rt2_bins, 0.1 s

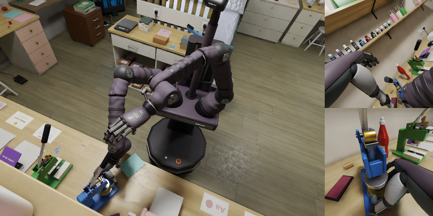R 751 -311 41, 56 28 -78, 44 -90 -1, 34, tips 15 7 126, 15 76 127, 6 36 70, -9 35 61, -23 33 55. L 615 -245 402, 41 -30 -86, -69 51 -51, 114, tips 15 24 137, 21 -109 141, 4 -109 140, -13 -110 136, -28 -111 118. Camera 938 -40 1050, -62 -10 -78, -27 96 9

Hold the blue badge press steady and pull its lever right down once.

0 128 128 128 128 128 128 178 128 128 128 128 128 128 128 128 128 128 128 128 128 128 128 128 128 128 128 128 128 0 128 128 128 128 128 128 128 128 128 128 128 128 128 128 128
